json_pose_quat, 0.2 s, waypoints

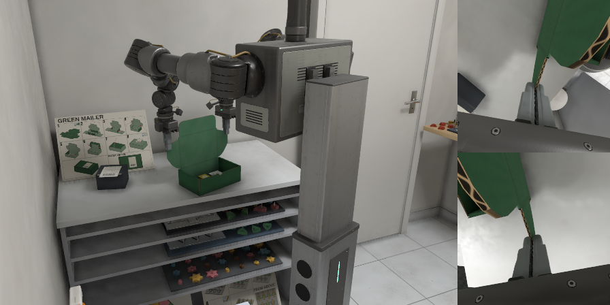R 587 -174 192, -1 2 -100, 100 -2 -1, 2. L 588 147 191, -1 -2 -100, -100 -2 1, 2. Base. Camera -750 969 728, 71 -62 -34, -66 -75 -1
{"right": {"position": [0.587, -0.174, 0.192], "rotation": [0.010, -0.715, -0.699, -0.004], "gripper": 0.002}, "left": {"position": [0.588, 0.147, 0.191], "rotation": [0.011, 0.713, -0.701, 0.001], "gripper": 0.002}, "base": [0.000, 0.000, 0.000]}

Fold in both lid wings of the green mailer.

{"right": {"position": [0.578, -0.173, 0.193], "rotation": [0.010, -0.765, -0.644, -0.004], "gripper": 0.000}, "left": {"position": [0.579, 0.146, 0.192], "rotation": [0.010, 0.762, -0.647, 0.001], "gripper": 0.000}}
